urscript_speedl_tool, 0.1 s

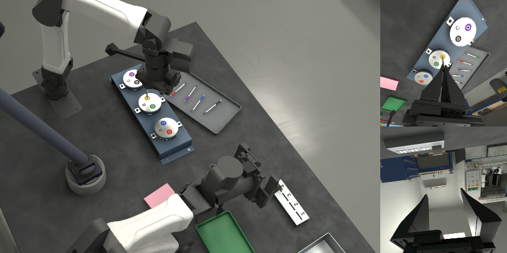R 245 1177 619, 81 25 54, -57 7 82, 75. L -60 1187 897, 5 100 5, 54 -7 84, 4. Camera 1306, 4 84 54, 100 -5 0

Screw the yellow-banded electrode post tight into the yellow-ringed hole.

speedl(in_tool([0.000, 0.000, 0.000, 0.00, 0.00, 0.00]), a=5) # right
rq_move(0) # right
speedl(in_tool([0.003, 0.003, 0.000, -0.02, -0.05, 2.08]), a=5) # left
rq_move(255) # left
